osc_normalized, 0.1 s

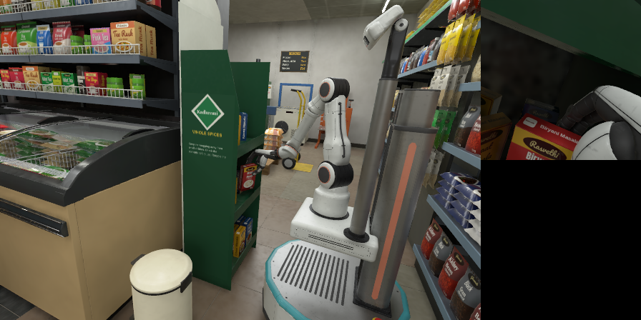R 554 -231 624, 46 10 -88, 83 -41 39, 32, tips 22 39 176, 33 93 177, 9 91 177, -14 58 81, -31 59 73. Camera -14 1073 1093, 43 -86 -28, -89 -46 5

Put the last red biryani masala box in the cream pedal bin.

[0.000, 0.000, 0.000, 0.000, 0.000, 0.000, 0.75, 0.000, 0.000, 0.000, 0.000, 0.000, 0.000, 0.000, 0.000, 0.000, 0.000, 0.000, 0.000, 0.000, 0.000, 0.000]
